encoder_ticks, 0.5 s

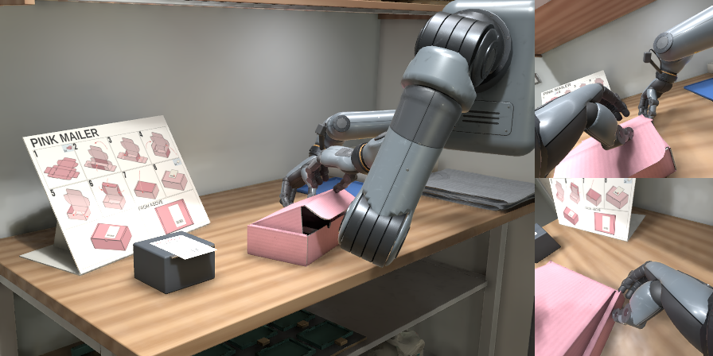R joints 17 53 -33 103 74 -56 37, 518 -173 858, -38 56 -74, 92 16 -35, 31, tips 17 23 124, 26 71 124, 6 70 124, -15 71 121. L joints 13 27 -75 119 -42 -66 93, 405 -95 948, 40 -39 -83, -89 3 -45, 22, tips 17 -30 122, 25 -67 124, 6 -70 124, -15 -71 121. Torso joints 716. Base. Camera -160 1202 1292, 48 -85 -23, -87 -49 1
2240,2650,1668,3219,2894,1416,2469,31,17,23,124,26,71,124,6,70,124,-15,71,121,2200,2354,1197,3405,1568,1297,3111,22,17,-30,122,25,-67,124,6,-70,124,-15,-71,121,716,0,0,2048

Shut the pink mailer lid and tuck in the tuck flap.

2241,2649,1668,3219,2893,1415,2469,31,17,23,124,25,71,124,6,69,124,-14,71,121,2191,2386,1164,3304,1301,1374,3303,35,17,-18,124,25,-69,125,6,-69,125,-15,-70,121,716,0,0,2048
